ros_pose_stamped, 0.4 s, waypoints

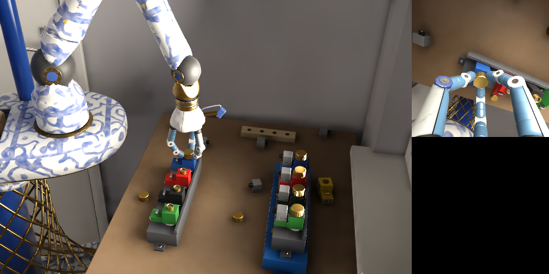R 396 -105 919, 1 1 -100, -43 -90 -1, 23, tips 0 -19 146, 17 10 146, -17 10 147. Base. Camera 301 -1218 1758, 10 81 -58, 99 -13 0
pose: {position: {x: 0.3960, y: -0.1052, z: 0.9192}, orientation: {x: -0.976, y: 0.218, z: -0.004, w: 0.006}}
gripper: {position: 0.0227}
thumb: {thumb_x: 0.0000, thumb_y: -0.0186, thumb_z: 0.1465}
index: {index_x: 0.0167, index_y: 0.0104, index_z: 0.1462}
middle: {middle_x: -0.0169, middle_y: 0.0104, middle_z: 0.1465}
base: {forward: 0.0000, left: 0.0000, turn_left: 0.000}

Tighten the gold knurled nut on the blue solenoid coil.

pose: {position: {x: 0.3956, y: -0.1042, z: 0.9200}, orientation: {x: -0.787, y: 0.617, z: -0.002, w: 0.004}}
gripper: {position: 0.0080}
thumb: {thumb_x: 0.0000, thumb_y: -0.0084, thumb_z: 0.1420}
index: {index_x: 0.0033, index_y: 0.0029, index_z: 0.1394}
middle: {middle_x: -0.0041, middle_y: 0.0010, middle_z: 0.1395}
base: {forward: -0.0001, left: 0.0001, turn_left: 0.000}
